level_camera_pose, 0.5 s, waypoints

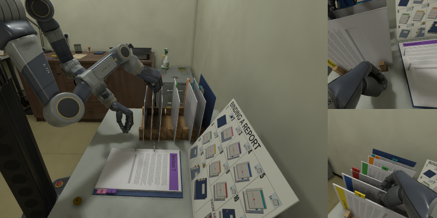R -47 336 841, 4 91 42, 100 -6 4, 0, tips 15 42 123, 20 55 124, 5 55 125, -13 54 122, -28 54 109. L -174 511 730, 4 92 -39, -93 -10 -34, 0, tips 15 -42 124, 22 -51 126, 4 -49 125, -12 -51 122, -28 -53 109. Base. Camera 561, 0 48 88, 100 -1 0
R488584460504591542600494504000t500500500i500500500m500500500r500500500l500500500 L456628433504592461407490466000t500500500i500500500m500500500r500500500l500500500 B500500500

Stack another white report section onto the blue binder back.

R490563454492591541598500520000t502521490i500489495m500494497r501496498 L456628433504592461406490466000t501497500i500502499
